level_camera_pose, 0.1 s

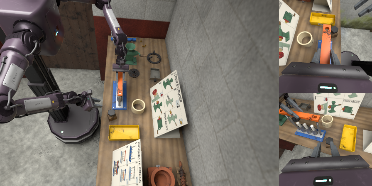R -142 946 519, 65 71 28, 40 0 -92, 31. L -22 960 716, 3 79 -61, -100 0 -5, 31. Base. Camera 1162, 10 83 54, 99 -12 0
R464737380565571528540500408031 L495740429503579439400500495031 B500500500

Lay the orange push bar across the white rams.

L494742429503579439400500495000
